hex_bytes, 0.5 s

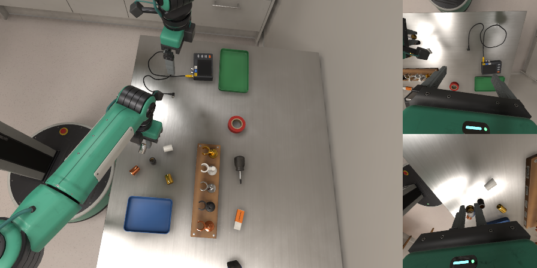R -135 742 226, -5 98 -17, 95 0 -30, 22. L -32 580 444, 0 100 0, 26 0 97, 110. Camera 820, 6 94 33, 100 -6 0

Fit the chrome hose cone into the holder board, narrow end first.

6BF9C46F37F7C2B9C7FFF800800800800800800000
